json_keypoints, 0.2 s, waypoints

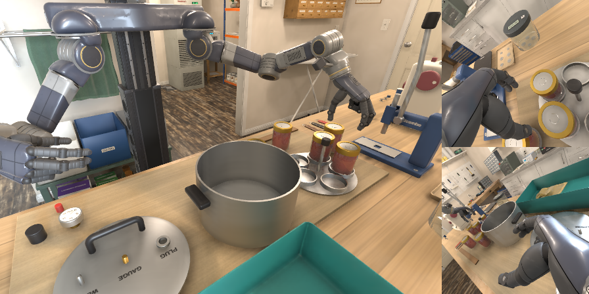R 455 -300 204, -25 91 -34, 96 27 0, 80, tips 15 -1 124, 24 94 125, 6 95 125, -10 40 66, -21 39 60. L 628 407 158, -1 1 -100, -97 -23 0, 74, tips 15 -2 124, 24 -91 125, 6 -91 125, -10 -41 61, -22 -40 55. Base. Camera 966 -280 450, -72 48 -50, 55 83 0
{"right": {"points": [484.9, -409.3, 244.8, 406.7, -313.9, 204.0, 503.2, -287.1, 204.4], "thumb": [15.1, -0.7, 124.2], "index": [23.7, 94.4, 125.3], "middle": [6.2, 94.5, 125.5], "ring": [-9.7, 40.0, 66.1], "little": [-21.4, 38.9, 59.6]}, "left": {"points": [628.9, 406.7, 278.5, 582.4, 396.7, 158.7, 674.0, 418.2, 158.3], "thumb": [15.4, -1.9, 124.3], "index": [23.6, -90.7, 125.3], "middle": [6.0, -91.3, 125.4], "ring": [-10.1, -41.0, 61.3], "little": [-22.0, -39.6, 55.4]}, "base": [0.0, 0.0, 0.000]}

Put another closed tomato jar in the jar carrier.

{"right": {"points": [485.1, -408.9, 245.2, 406.9, -313.4, 204.3, 503.3, -286.7, 204.7], "thumb": [14.9, -0.7, 124.2], "index": [23.8, 94.2, 125.3], "middle": [6.2, 94.4, 125.5], "ring": [-9.7, 39.9, 65.5], "little": [-21.6, 39.5, 59.1]}, "left": {"points": [591.6, 441.3, 269.7, 544.5, 444.7, 149.8, 638.4, 437.6, 149.7], "thumb": [15.5, -1.6, 124.2], "index": [23.5, -91.0, 125.2], "middle": [6.0, -91.6, 125.4], "ring": [-10.1, -40.9, 63.1], "little": [-21.0, -39.6, 57.3]}, "base": [-0.2, 0.0, 0.000]}
